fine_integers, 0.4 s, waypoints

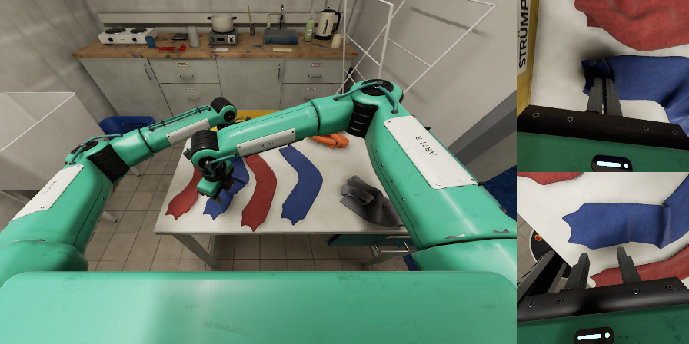R 420 117 935, 2 0 -100, 92 -39 2, 42. L 650 116 885, -2 -1 -100, -98 -21 2, 3. Base. Head 0 52. Camera 132 1 1423, 62 0 -79, 0 -100 0
41995,11749,93473,26125,17231,192,4181,64997,11624,88506,24278,-19681,-143,347,0,0,0,-10,9006

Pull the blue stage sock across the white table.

40905,14975,90796,26254,17070,245,4181,64984,11648,88539,24275,-19680,-143,0,3,20,1,3,9007
